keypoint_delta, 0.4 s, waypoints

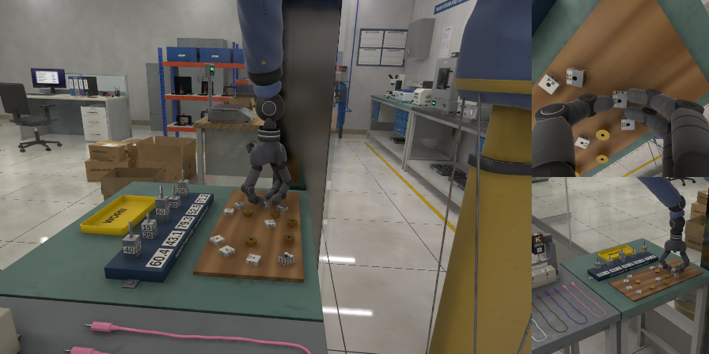R 12 349 861, -1 100 0, 77 1 63, 16, tips 0 -21 159, 15 18 160, -15 18 161. Base. Camera 373, 1 31 95, 100 -3 0

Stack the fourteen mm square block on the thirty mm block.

R484475496511500510489500490t500509495i500493497m500493496 B500500500
